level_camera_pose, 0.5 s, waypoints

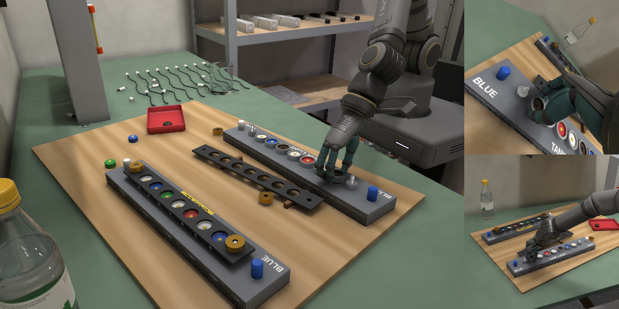R 190 357 582, 0 100 0, -82 0 -57, 27, tips 12 18 104, 18 57 105, 3 58 105. Base. Camera 411, -1 47 88, 100 3 0
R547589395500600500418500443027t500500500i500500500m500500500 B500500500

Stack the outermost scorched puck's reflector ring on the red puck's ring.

R541583405500600500418500443012t501515497i500489497m501496499
